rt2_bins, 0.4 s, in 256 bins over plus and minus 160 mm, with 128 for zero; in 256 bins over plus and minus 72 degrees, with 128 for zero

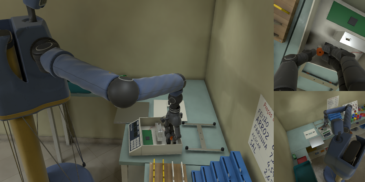R 625 -602 86, 0 0 -100, 9 100 0, 15, tips 0 -20 176, 15 17 177, -15 17 177. Base. Camera -78 -1553 1048, 39 78 -49, 89 -45 -1

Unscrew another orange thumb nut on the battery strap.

0 129 129 128 128 128 201 254 128 128 128 128 128 128 128 128 128 128 128 128
